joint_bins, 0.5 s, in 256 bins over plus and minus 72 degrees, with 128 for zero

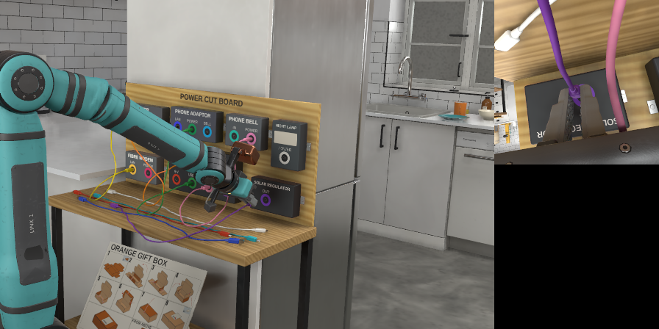R joints 3 -7 127 56 11 -62, 713 3 74, 81 12 -58, -15 99 0, 10. Camera -525 -1259 545, 68 70 -20, 72 -69 4

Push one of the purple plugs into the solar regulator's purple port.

128 128 128 129 128 127 0
